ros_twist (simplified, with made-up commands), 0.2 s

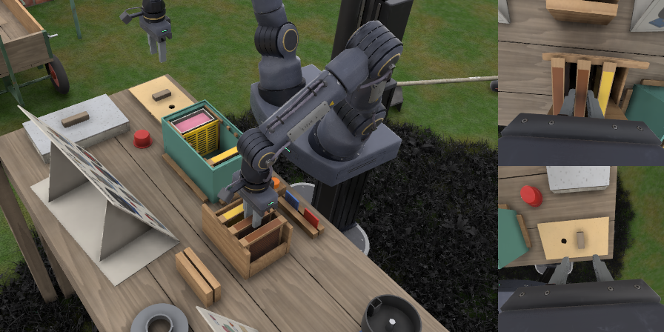R 408 -338 183, 0 0 -100, 10 -99 0, 45. L 464 314 117, 0 0 -100, 11 -99 0, 21. Base. Camera 903 936 1049, -40 -59 -71, -85 52 4

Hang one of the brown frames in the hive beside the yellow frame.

right_twist: {linear: {x: 0.000, y: 0.000, z: 0.000}, angular: {x: 0.00, y: 0.00, z: 0.00}}
right_gripper: {position: 0.045}
left_twist: {linear: {x: 0.004, y: 0.000, z: 0.007}, angular: {x: 0.03, y: -0.02, z: 0.00}}
left_gripper: {position: 0.015}
cmd_vel: {linear: {x: 0.000, y: 0.000}, angular: {z: 0.00}}
